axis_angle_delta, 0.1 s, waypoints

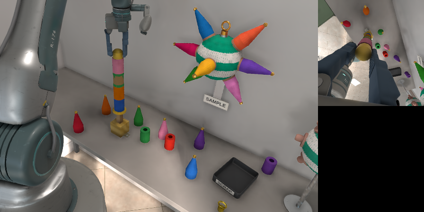R 587 224 410, 1 0 -100, 70 -72 1, 38. Base. Camera -108 -385 799, 70 43 -57, 56 -83 7

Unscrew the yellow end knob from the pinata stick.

position: 0.2 0.1 0.0; rotation: -0.01 0.01 1.00 7.2; gripper: 3.0
base: 0.0 -0.1 0.0
